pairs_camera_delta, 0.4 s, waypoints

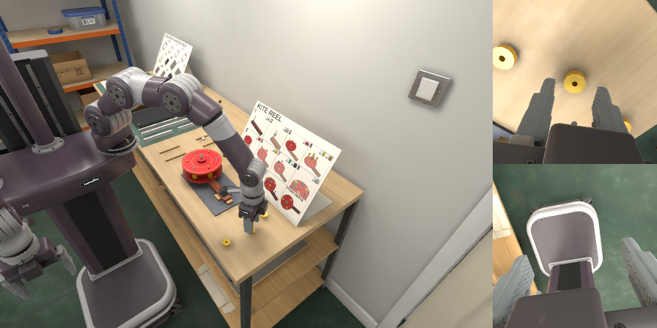R -497 292 673, -1 77 64, -80 37 -46, 94. L 17 196 877, 0 77 63, -39 58 -71, 41. Base. Camera 755, 0 -77 -64

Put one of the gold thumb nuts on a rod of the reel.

R: position x=+0 y=+0 z=+0 | L: position x=+0 y=+22 z=+19 rotation rx=+0.0 ry=+0.3 rz=+0.4 | base forward=+0 left=+0 turn_left=+0.0
